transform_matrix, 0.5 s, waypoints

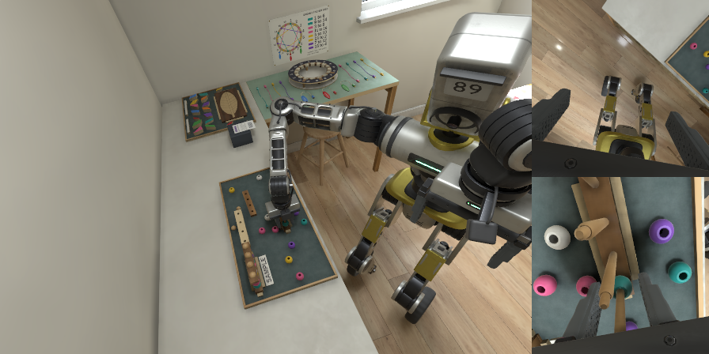R 382 -317 47, 0 0 -100, -89 45 0, 41. L 382 130 467, 0 0 -100, 0 -100 0, 110. Base. Camera 719 132 891, -38 -58 -72, -73 66 -15
right matrix: -0.452 -0.892 0.002 0.382 -0.892 0.452 -0.002 -0.317 0.001 -0.002 -1.000 0.047; gripper: 0.041
left matrix: 1.000 0.000 0.001 0.382 0.000 -1.000 -0.001 0.130 0.001 0.001 -1.000 0.467; gripper: 0.110
base: 0.000 0.000 0.000

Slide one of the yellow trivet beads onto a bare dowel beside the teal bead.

right matrix: -0.454 -0.891 0.001 0.382 -0.891 0.454 -0.001 -0.317 0.001 -0.002 -1.000 0.076; gripper: 0.042
